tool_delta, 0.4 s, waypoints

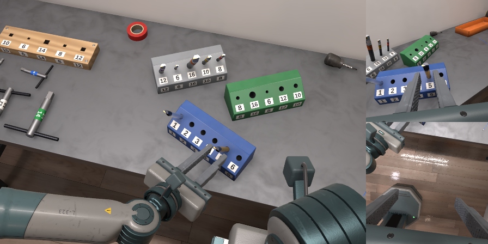R 104 550 60, 0 100 0, 97 0 -25, 128. L 61 764 344, 58 42 70, 77 0 -64, 28. Camera 870, -1 87 49, 100 1 0

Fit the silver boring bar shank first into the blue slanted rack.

R500500500500500500500 L499422467500500500500
